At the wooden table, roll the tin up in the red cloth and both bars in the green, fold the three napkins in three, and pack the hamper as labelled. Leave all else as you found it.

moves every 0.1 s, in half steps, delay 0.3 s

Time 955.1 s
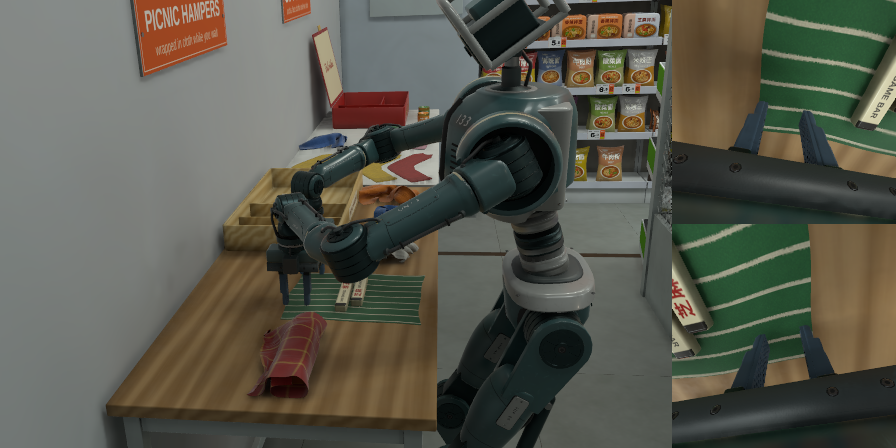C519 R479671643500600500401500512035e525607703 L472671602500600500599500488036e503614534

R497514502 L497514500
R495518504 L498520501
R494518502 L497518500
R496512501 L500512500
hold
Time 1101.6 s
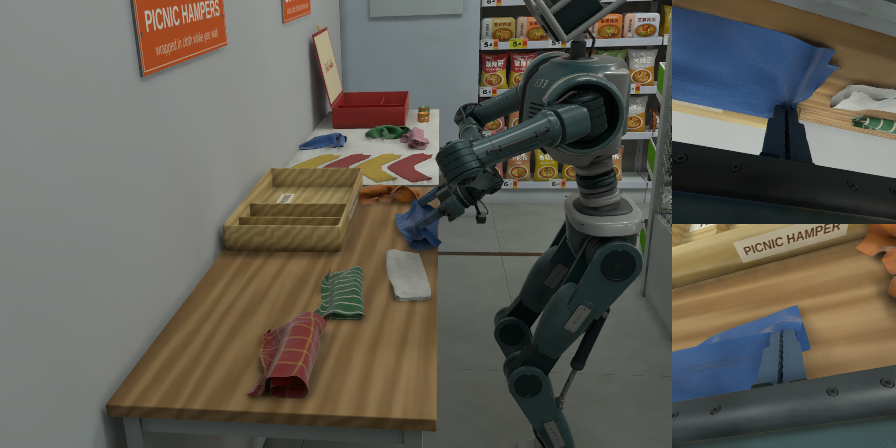C519 R552662743419557510512500599002e601616812 L547662695419558510488500401002e564601626

L499500498
hold
hold
hold
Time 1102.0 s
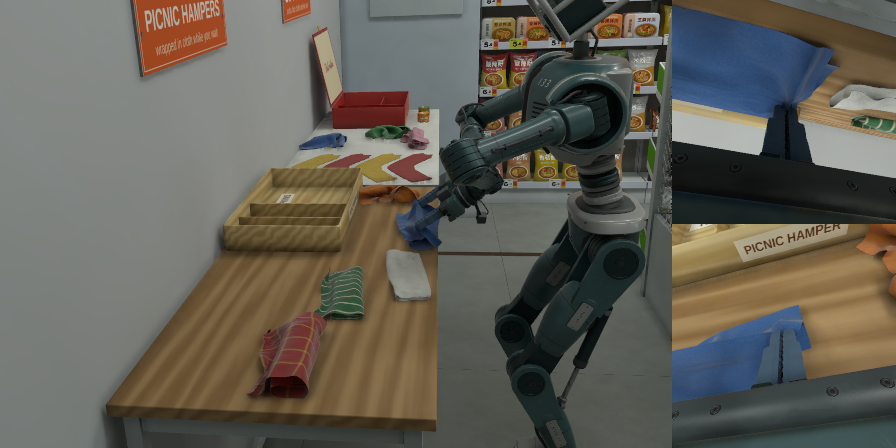C519 R552662743419557510512500599002e601616811 L547662695419558510488500401002e566600625

R502488499499500496500 L502488499499500496500
R503476500499500488500 L503476500499500488500
R504462499498500481500 L504464499496500482500
R506454501498500478500 L504456499497500480500
R506450501497500477500 L506450498497500477500
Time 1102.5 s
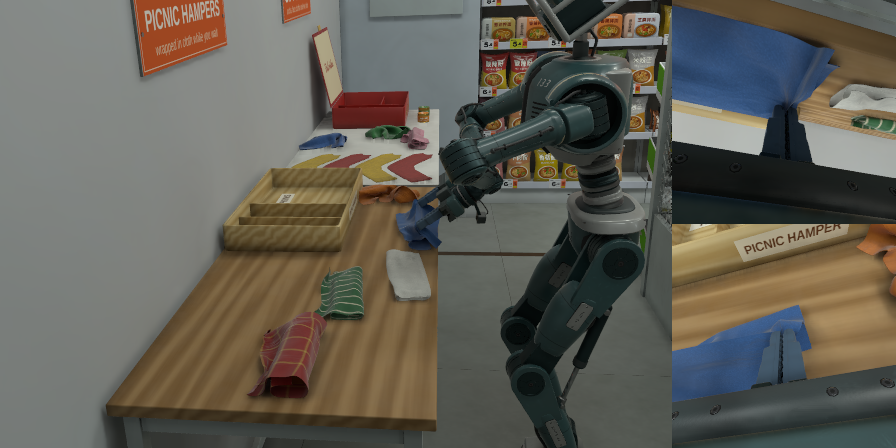C519 R552661742420559510512500599002e601614812 L547660695420560510488500401002e565598624

R507450499497500477500 L506450498497500477500
R507448499497500477500e484462500 L506450498497500477500
R510448500499500476500e483462498 L509450498496498475500
R514452499497500474500e485462497 L515452496495498474500
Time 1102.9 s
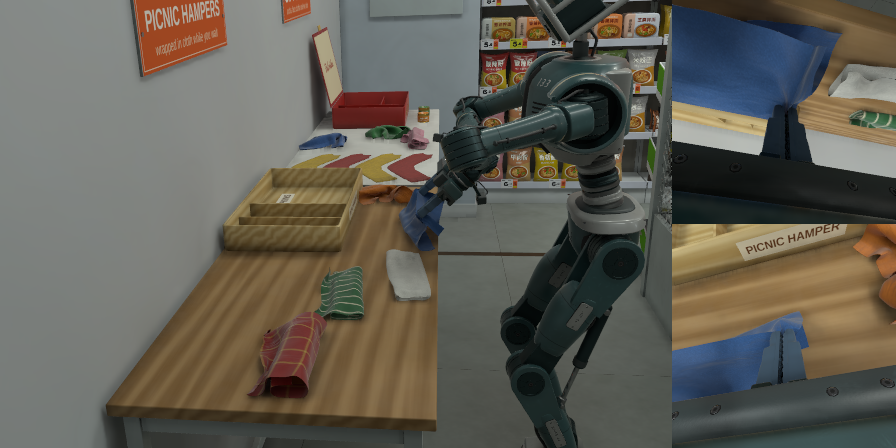C519 R553651742430571508512500599002e599608813 L548651695430571509487500401002e565589621

R522454498498500471500 L522454495495500471500
R528454496496500470500 L529456495495500468500
R533456497497502467500 L533458494495500468500
R539460497497502467500 L536460494495500468500
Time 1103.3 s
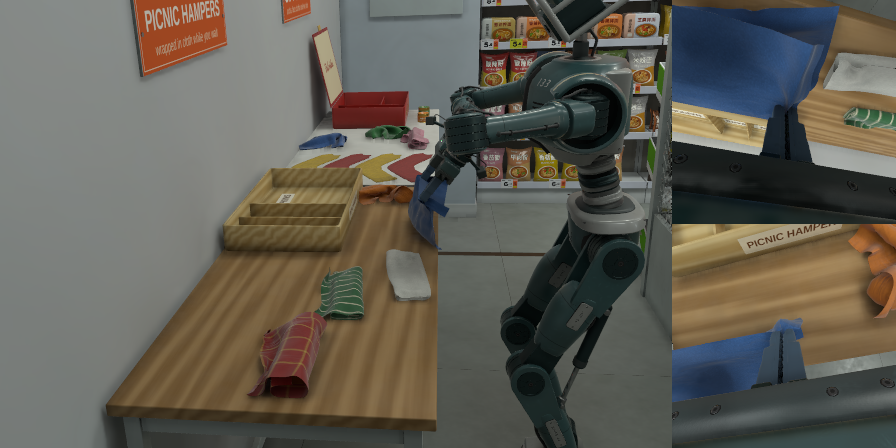C519 R556640742444583507512500599002e596600813 L550640694444583507488500401002e566580618

R543464496497500467500e489466496 L541464493495498468500
R552474495496498470500e493458501 L549474492495498471500
R556486494497500474500e497460505 L557488491495500474500
R555510495499502480500e499474506 L554508491497500480500
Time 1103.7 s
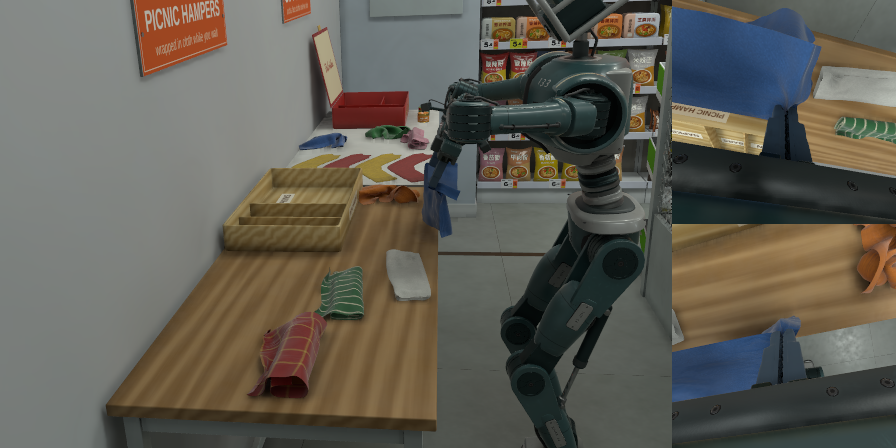C519 R563631741465594504512500599002e593595812 L557631694465593505487501401002e567575617

R545528495500500484500e501492504 L545526492498500484500
R529540498499500488500e505514503 L526540495497500490500
R511540501498500491500 L510542497497500492500
R504536502 L504536499
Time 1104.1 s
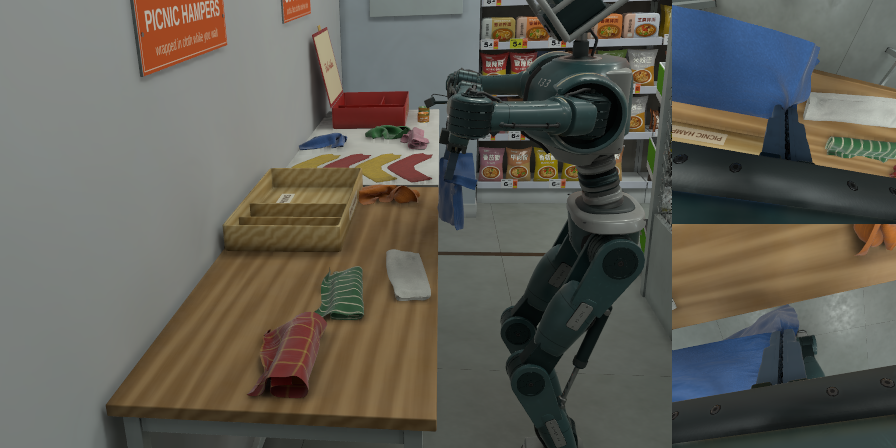C519 R575631740482598502512500599002e593589813 L569631692482598503488501401002e567575617

R501528502 L502526499
R500516500502502499500 L500516497499500498500
hold
hold
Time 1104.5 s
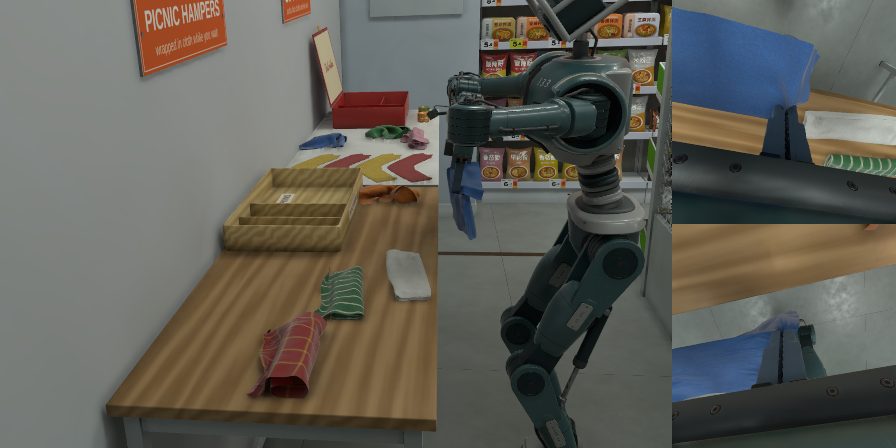C519 R577637740486599501511500599002e594593813 L571637692486599502487500401002e567579617

hold
hold
hold
hold
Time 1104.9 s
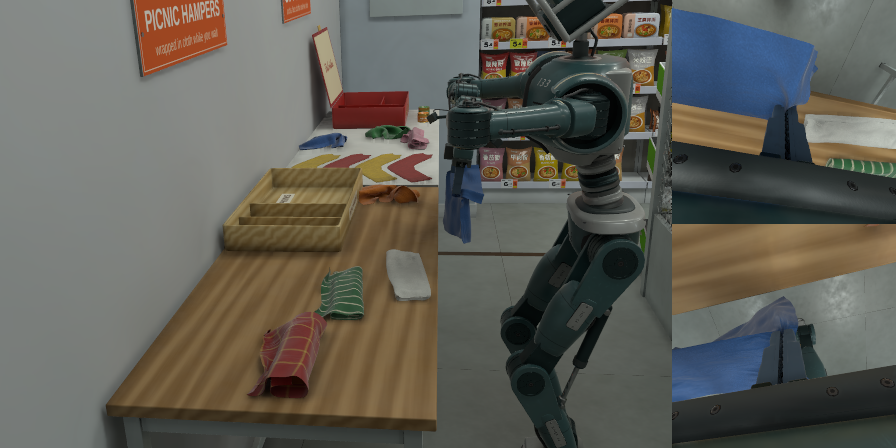C519 R577638739486599502512500599002e593593813 L571638692487599502487500401002e567579617

hold
hold
hold
hold
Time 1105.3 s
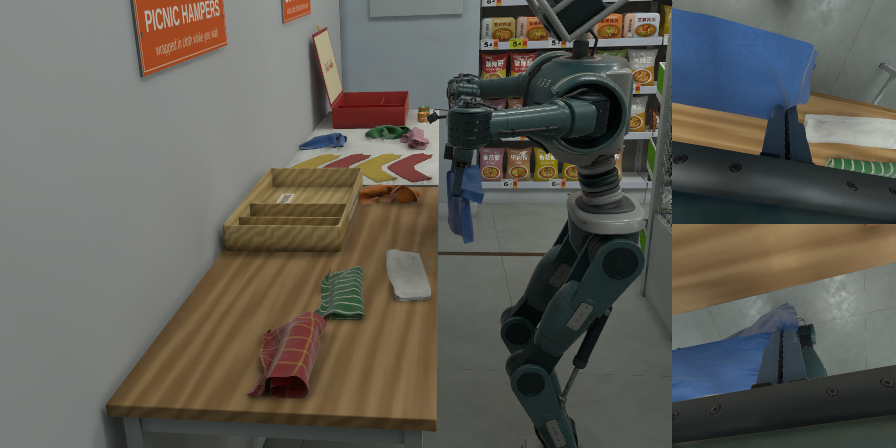C519 R577638739486599502512500599002e593593813 L571638692487599502487500401002e567579617

hold
hold
hold
hold
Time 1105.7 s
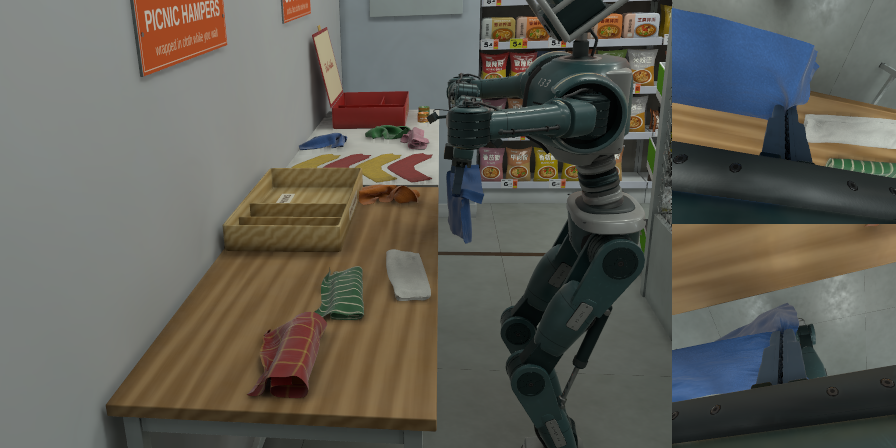C519 R577638739486599502512500599002e593593813 L571638692487599502487500401002e567579617

hold
hold
hold
hold
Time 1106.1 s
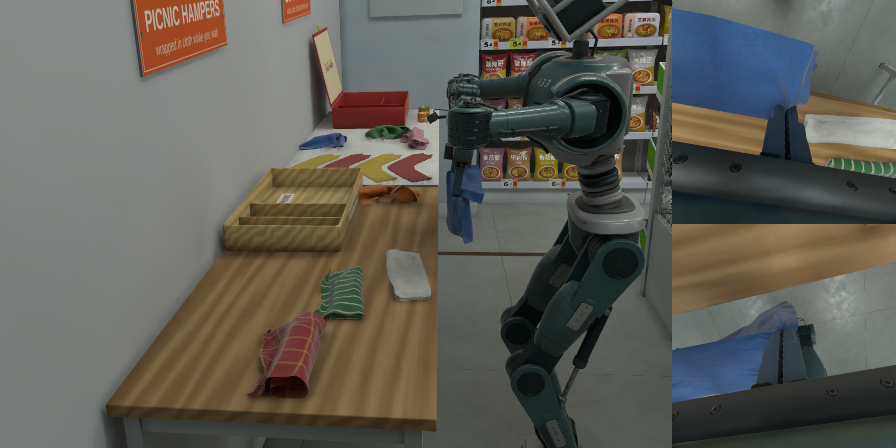C519 R577638739486599502512500599002e593593813 L571638692487599502487500401002e567579617

hold
hold
hold
hold
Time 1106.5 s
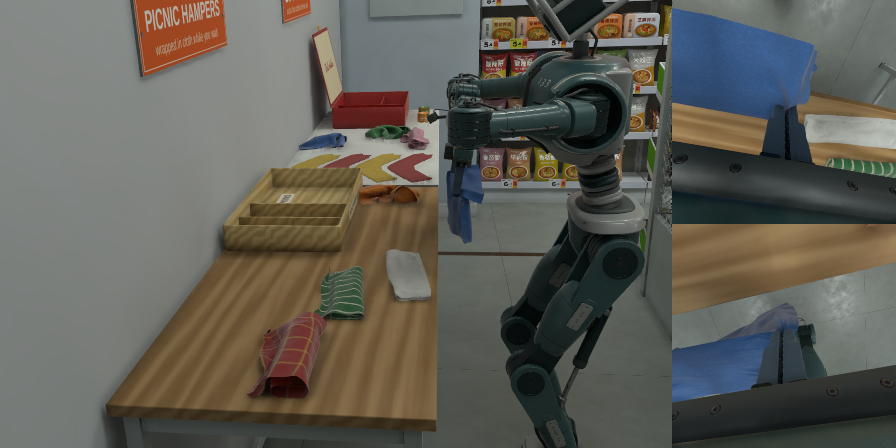C519 R577638739486599502512500599002e593593813 L571638692487599502487500401002e567579617

hold
hold
hold
hold
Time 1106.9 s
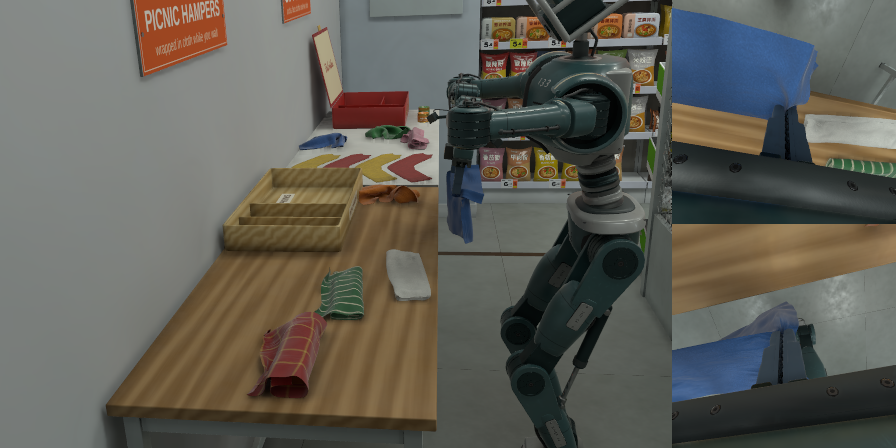C519 R577638739486599502512500599002e593593813 L571638692487599502487500401002e567579617

hold
hold
R490506503500500500500 L490506500
R480510503 L478510502
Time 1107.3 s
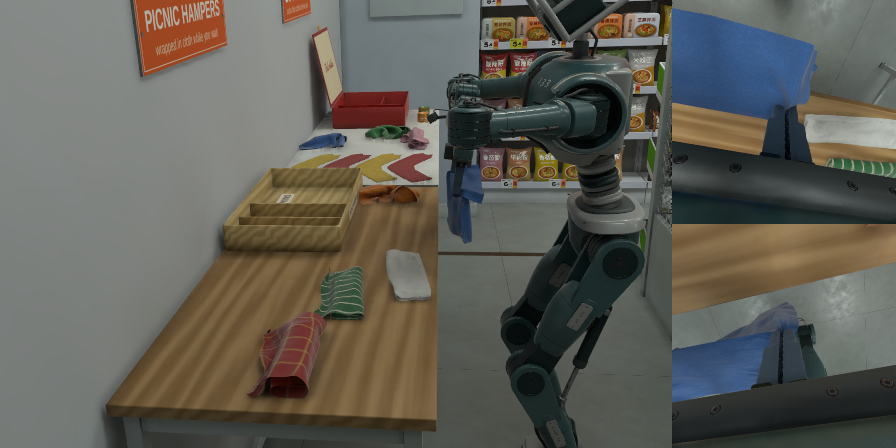C519 R577638739486599502512500599002e593593813 L571638692487599502487500401002e567579617

R469514506 L467514503499498498500
R462518507500500497500 L462516504
R458518508 L458518505500500497500
R457520506500500497500 L457520504
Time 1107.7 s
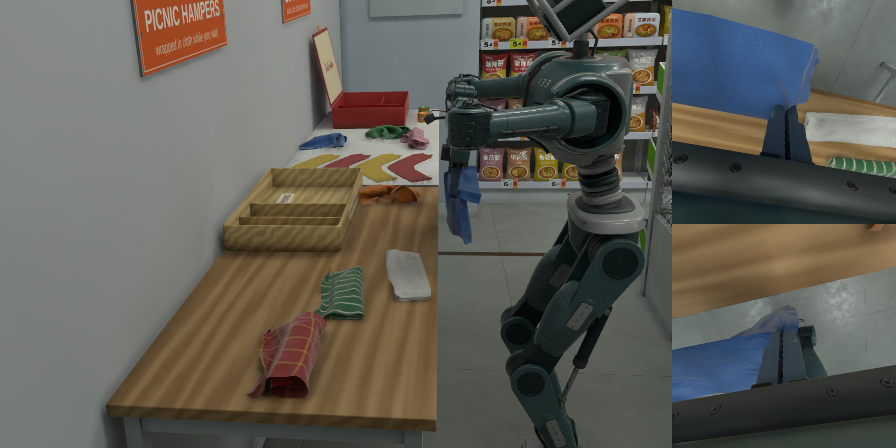C519 R573640740487599501512500599002e594594813 L567640692487599502488500401002e566580617

R458522505 L457522504499500498500
R459522507500500497500 L460522504499500498500
R459524507 L461524505499500498500
R461526505 L462528504499500498500
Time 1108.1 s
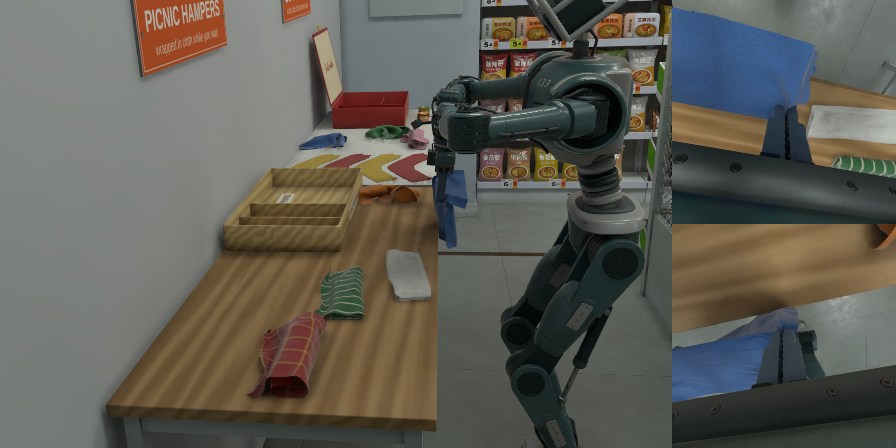C519 R565643741489599501512500599002e593595812 L559643693489599502488500401002e566582618

R465528504502500499500 L464530503499500498500e496510511
R465530504500500497500 L464530503499500498500e496510511
R465530504 L464528503499500498500e496510511
R465530504499500498500 L465530504500500497500e496512514
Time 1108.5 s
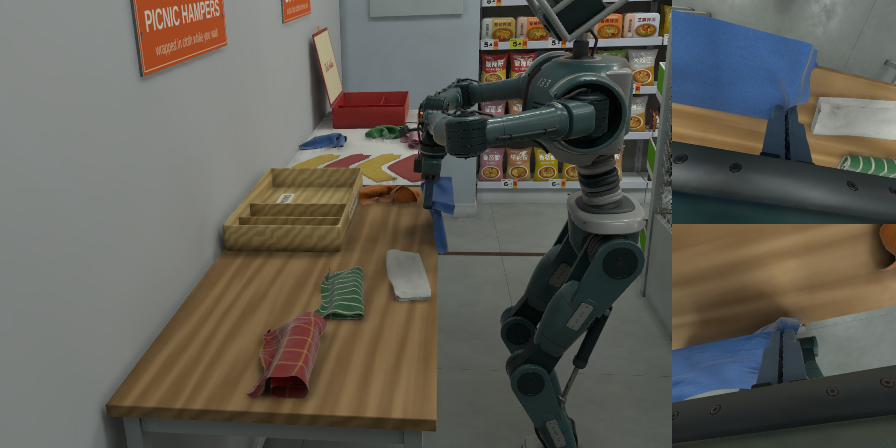C519 R557648742491600501512500599002e592597811 L551648694491600501488500401002e565585620

R467530506500500497500 L465530504500500497500
R467528506500500497500 L467530503
R468528505499500498500 L467530503499500498500
R467530503499500498500 L467530503499500498500
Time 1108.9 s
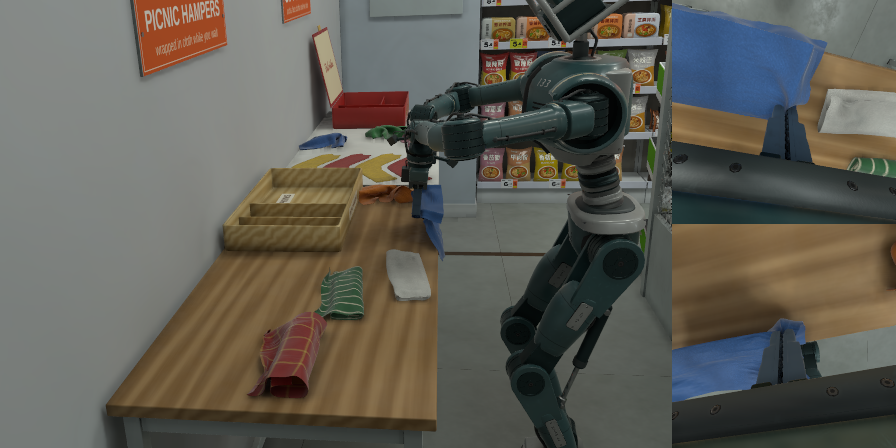C519 R549655743493600501512500599002e591599808 L544654695493600501488500401002e564587623

R468532505500500497500 L470532504500500497500
R468532505500500497500 L470532504500500497500
R470532504500500497500 L470532504500500497500
R471534505500500497500e491506482 L470532504498500497500
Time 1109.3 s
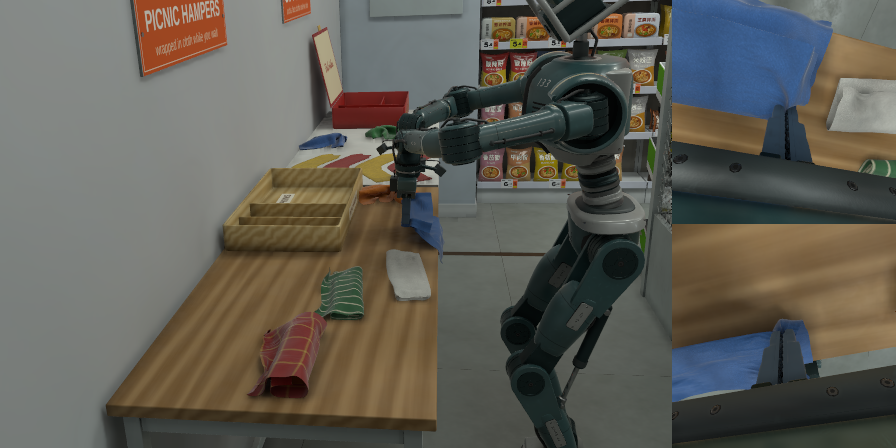C519 R543661744495600500512500599002e590602805 L537661696495600501488500401002e564591626

R472534504500500497500 L471532502498500497500
R471532505 L472532504
R474530503499500498500 L474530503500500497500
R477526503499500498500 L477526503
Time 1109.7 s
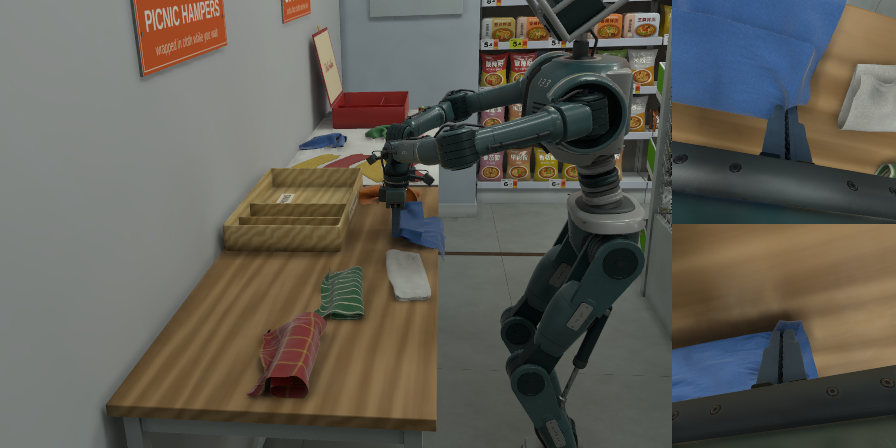C519 R536668745498600501512500599002e588604801 L531668697498600500488500401002e563595631

R481518502500500497500 L481520502
R488514501 L488512501500500500500
R494508499 L493506501
hold
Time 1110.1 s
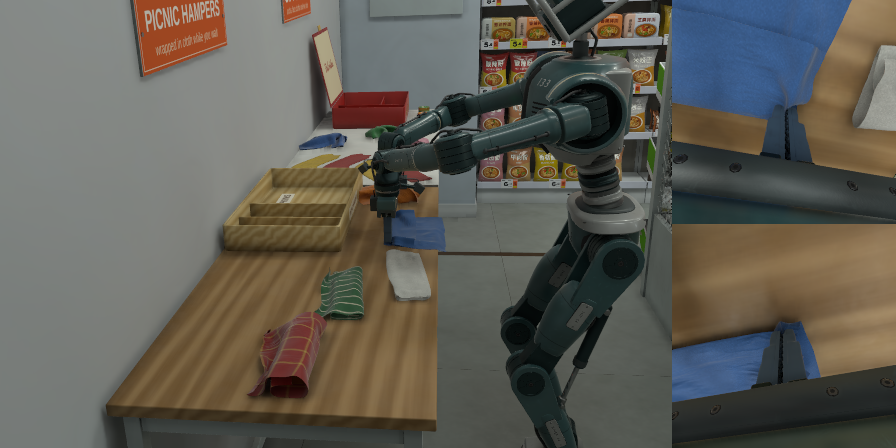C519 R532673745500600500512500599002e586606797 L526673698500600500488500401002e563598635

hold
hold
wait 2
R503500500 L504500499
R507500499 L509500498
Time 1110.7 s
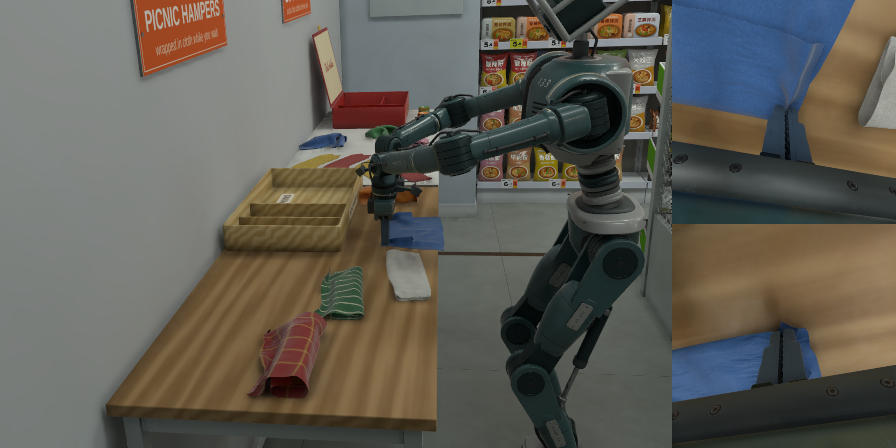C519 R531674745500600500512500599002e586607796 L525674698500600500488500401002e563599636

R513502500 L513502497
R516502498 L514502499
R516502498 L514502499
R514502499 L513502497
R510502500 L510502497
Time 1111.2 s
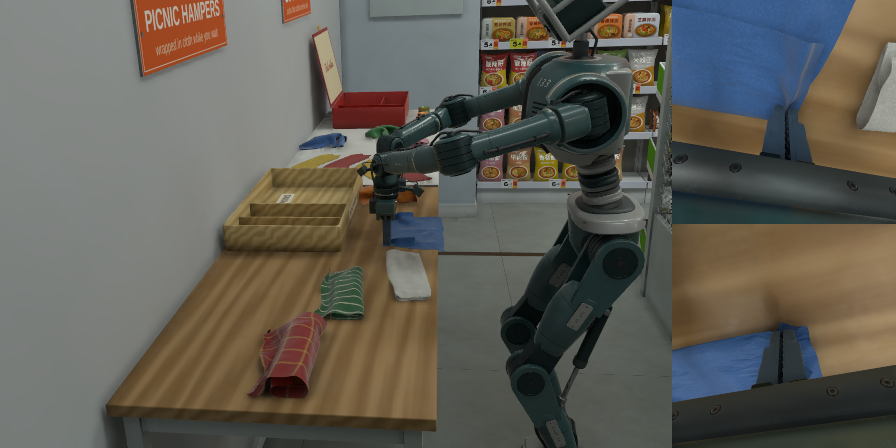C519 R533674745500600500512500599002e587607797 L527674697500600500488500401002e563599635

R506500501 L507500499
R503500500
hold
hold
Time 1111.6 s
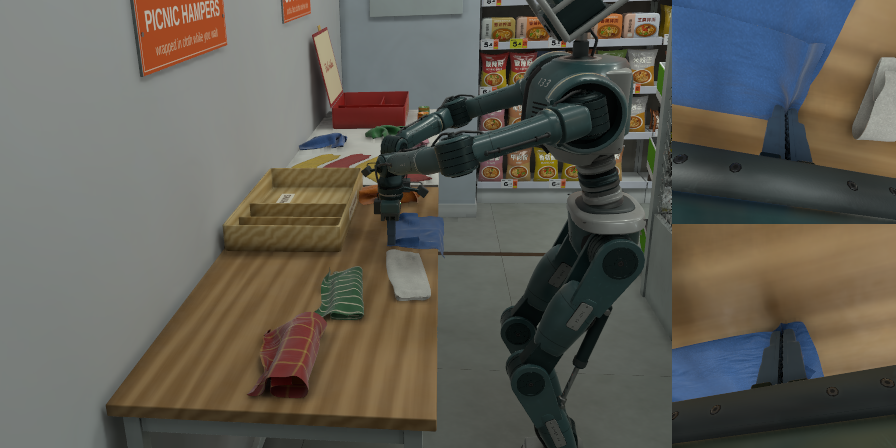C519 R535675745500600500512500599002e587607799 L529675697500600500488500401002e563599633

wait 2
L493500501
R503500500 L486500501
R504500499 L483502501
L484502502
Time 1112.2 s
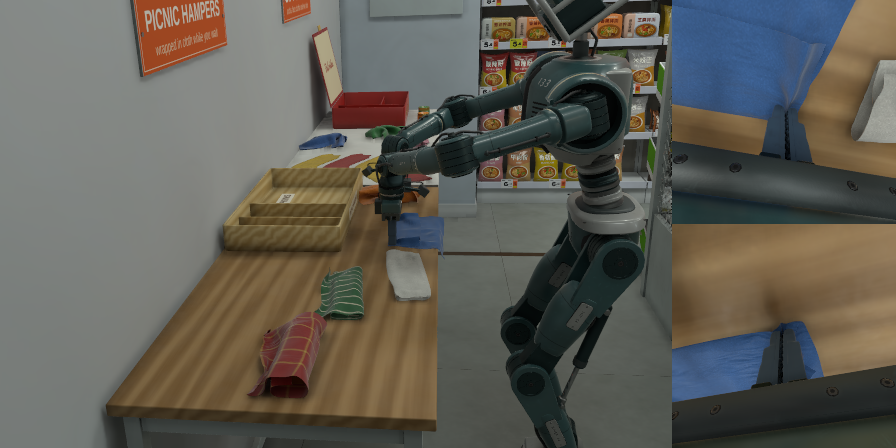C519 R536675745500600500512500599002e587607799 L529675697500600500488500401002e563599634

L488500501
hold
hold
hold
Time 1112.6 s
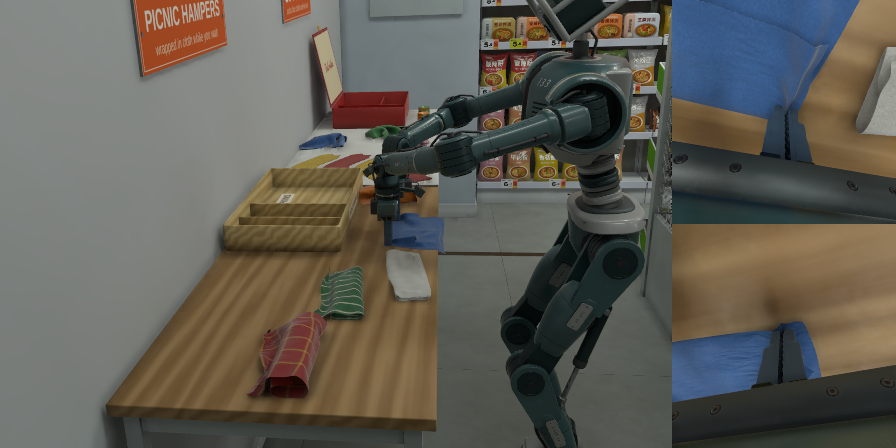C519 R536675745500600500512500599002e588607799 L526675698500600500488500401002e563599636

hold
R501500502500500500532 L500500497500500500532
hold
R501500504 L499500496
R502500509 L499502493
R501500512 L499502488
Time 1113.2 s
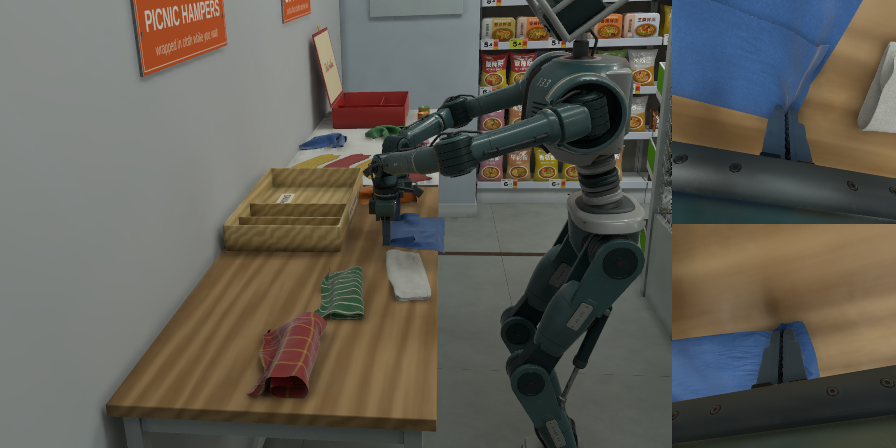C519 R536675745500600500512500599007e588607799 L526675697500600500488500401010e563599635

R500500510 L499502488
R500502510 L498500491
R501502507 L501500494
R501500504 L499500496
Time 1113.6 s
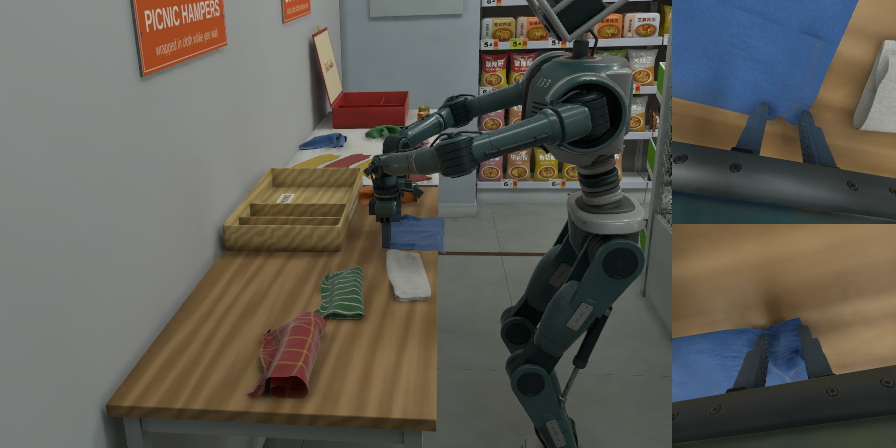C519 R537675747500600500512500599034e589607801 L526675695500600500488500401034e563599634

hold
hold
hold
hold
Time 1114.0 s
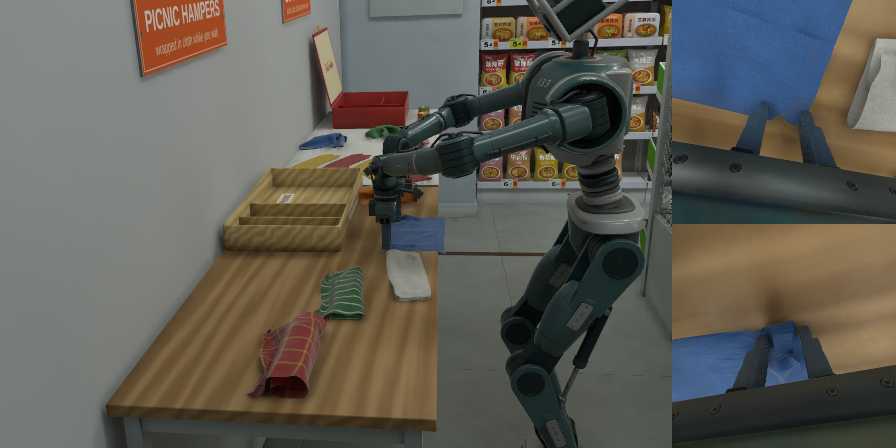C519 R537675748500600500512500599034e589607801 L525675694500600500488500401034e563599633

R500482500500500500516 L502482499500500500516e496484498
R501464502 L503464498500498500500
R508450501501492504500e502472519 L509450495501490504500
R517452502502480509500e508472527 L518450494502480509500
R522462498503472513500e512478528 L525462493503474513500
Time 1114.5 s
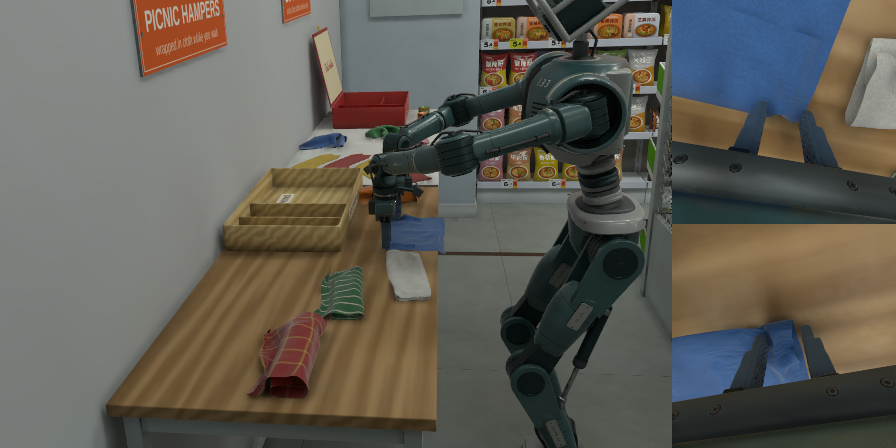C519 R537671748500600500512500599046e589606802 L526671694500600500488500401045e563596632

R523478497504470515500e514488524 L528478493504470515500
R525486496504470515500e513488523 L529488495504470515500
R525490496504470515500 L529490495506470513500
R525490496507470515500 L531492494507468515500
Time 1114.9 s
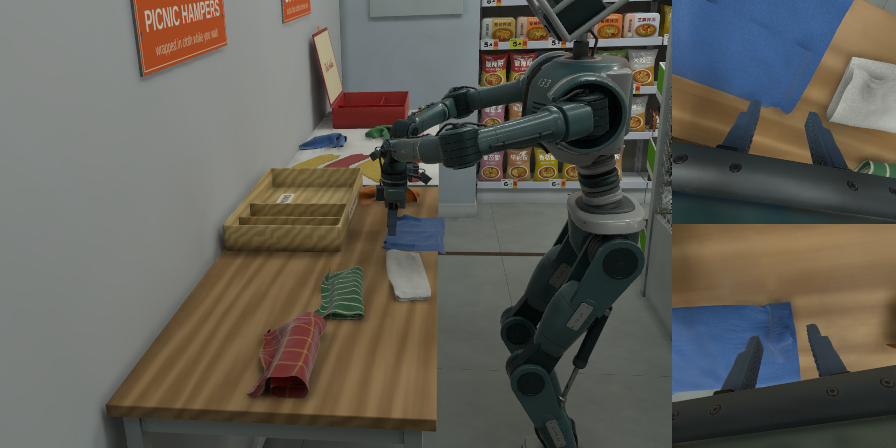C519 R541663748491600501494498600050e591601807 L530663693491600501505502400050e564592625

R525492496508470514500 L528490493508468514500
R525492496508470514500 L531492494508470514500
R523492497510468515500 L529492495508470514500
R523492497510470515500 L531492494511470514500
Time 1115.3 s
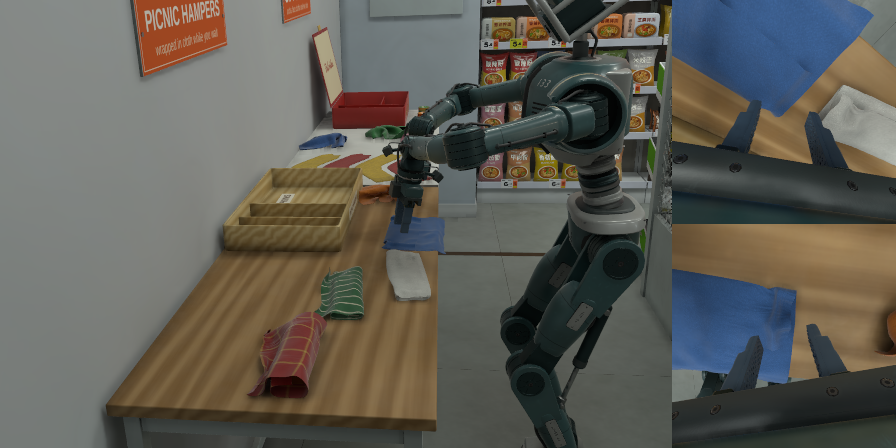C519 R546661747480598503473492596050e594599811 L536661691480598503527508404050e566591619

R525492496511472514500 L529492495511470514500
R525494496511472514500 L528492493511470514500
R525496496512472516500 L529494495513470513500
R526498497514472514500 L529498495514472514500
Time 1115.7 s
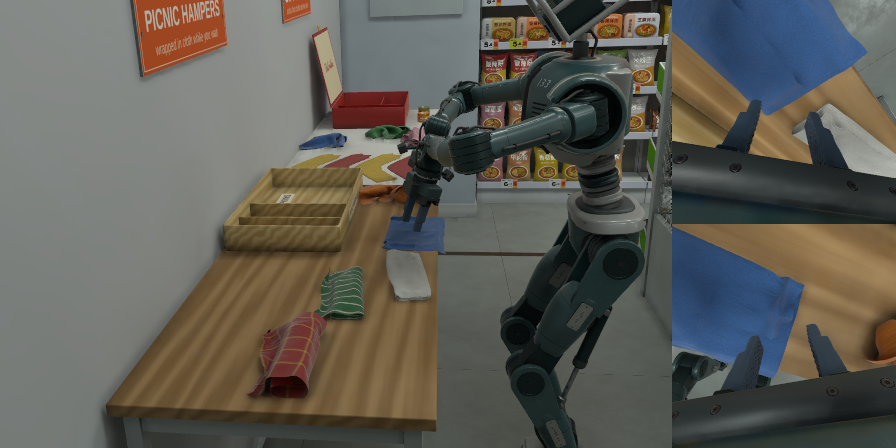C519 R551659746469595504454481587050e596598814 L543659690469595504546519413050e568593615

R528500496515472516500 L529502495514474517500
R526504497515474516500 L529506495514474517500e506518495
R526508497515476519500 L528506496516474518500
R526510497516476520500 L528510496518476519500
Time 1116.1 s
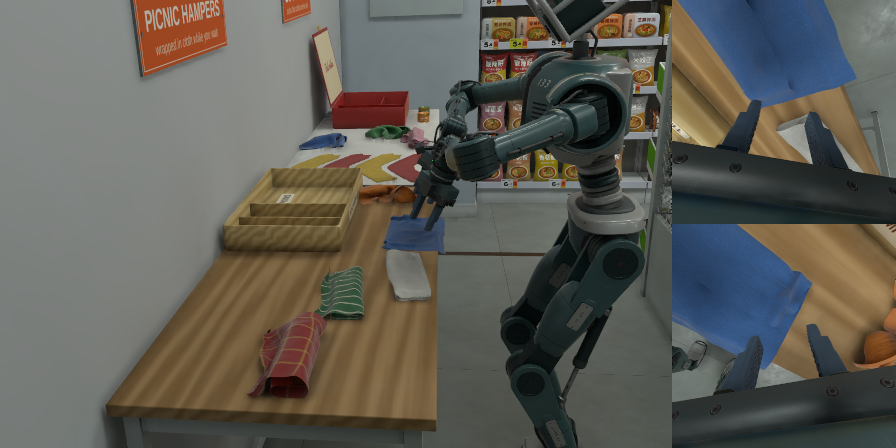C519 R556659745457590506440467573050e597598815 L549659689457590505559533426050e570596612

R528512496518478519500e494508492 L528512496518478519500
R528514496518478519500 L529514498518478519500
R528516496519480521500 L529514498519478521500
R529516498519480521500 L529514498519480521500
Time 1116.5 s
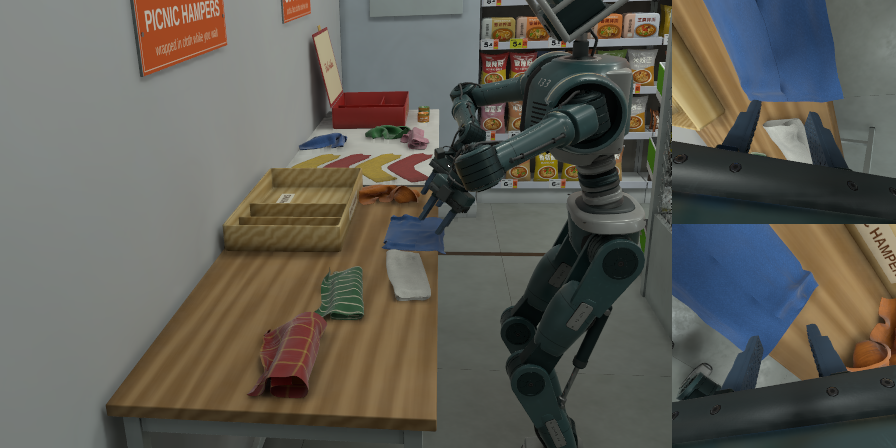C519 R562661745444582507435450557050e597600815 L554661688444582507565549442050e572602611

R528514496521480519500 L528514496521480519500
R529514498521482519500 L529514498522480521500
R529516498521482519500 L529514498522482521500
R529516498523484520500 L529514498523484520500
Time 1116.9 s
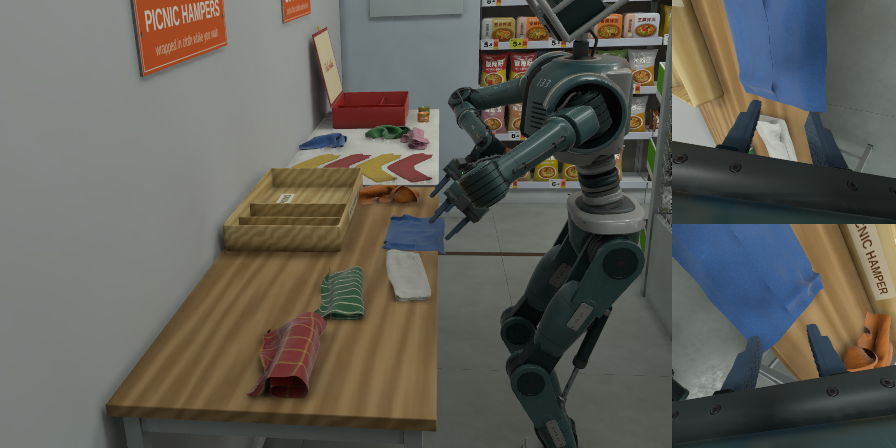C519 R567664744431572509436434539050e595604811 L560664687431572509564566460050e576612612

R528514496523484520500 L528514496523484520500
R525512496522486518500e503542475 L525512496522486518500e520536509
R523510497520488515500e514546486 L523510497520488515500
R519508498514492512500e517540492 L517506499514492512500
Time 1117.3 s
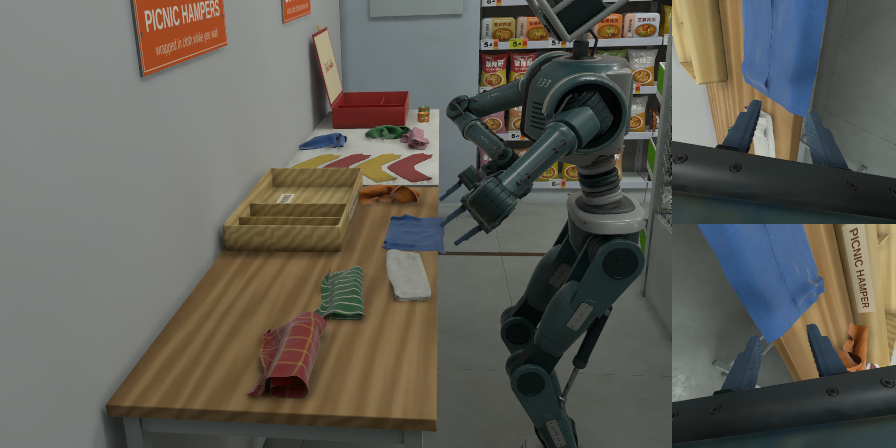C519 R574667743420559510443420520050e593610805 L567667687420559510557580480050e581622613

R512506499509494508500e512524496 L512504499509494508500
Re508514497 L504504499
R501502502502500503500
R500500500
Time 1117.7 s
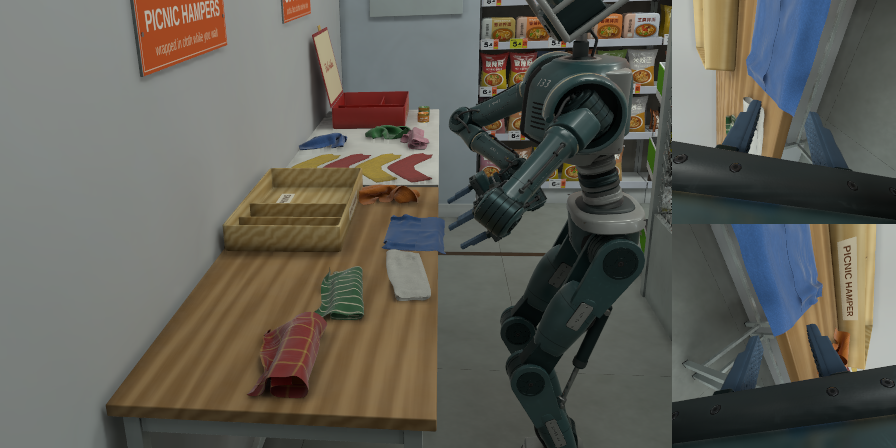C519 R578668742414551510450414507050e596618803 L570668686414551511550586493050e584627615

hold
R500500500
R497506502e508504507 L496504498
R491514505e514508512 L492512496501500502500
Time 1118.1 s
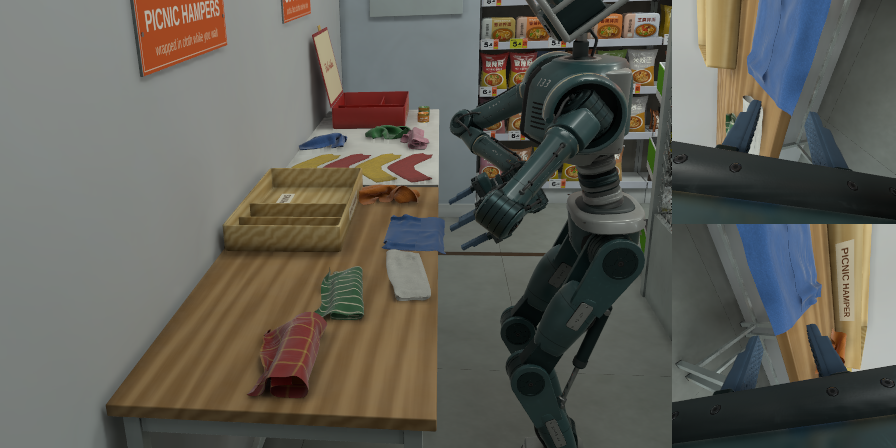C519 R578668742414549511451413506050e596619802 L571669686414550510550587493050e584627615

R487520506500500503500e521514514 L485520494501500504500
R482524506501500504500e525518516 L482524494501500504500
R478524507502500506500e528520516 L478524495501500504500
R474520505501500507500e527516515 L473522498499500506500
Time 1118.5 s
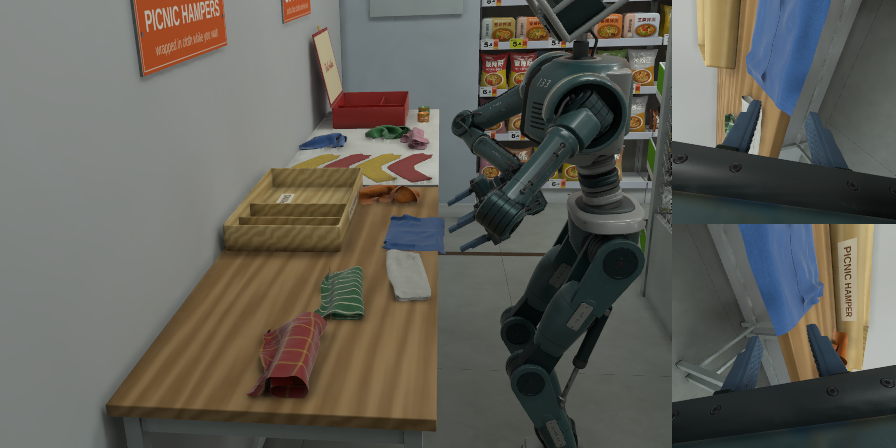C519 R576672743413548511452412506050e598621804 L568671685413548511548588494050e584627614

R475516504e521512511 L473516501501500504500
R477512503500498503500e515506509 L477512503501500504500
R483508501500498503500e512508506 L481508502
R487504503e512506506 L487506503
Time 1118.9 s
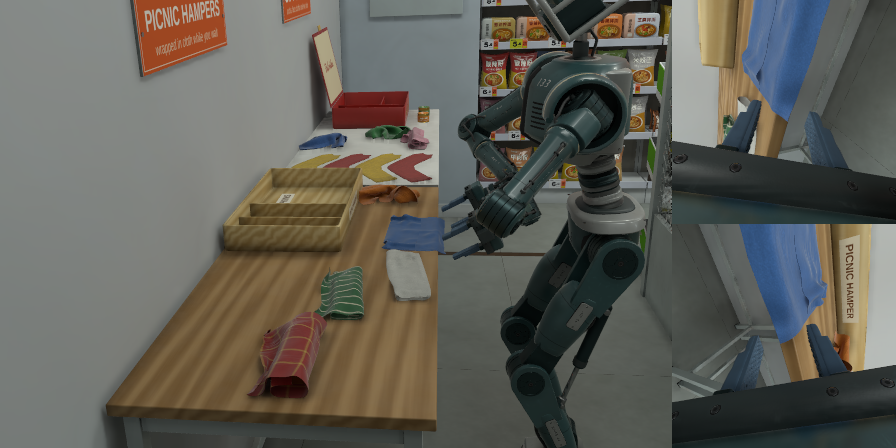C519 R571675744412545512455411506050e604624807 L564675685412546511545589494050e584626614

hold
hold
R500500500500500500500
hold
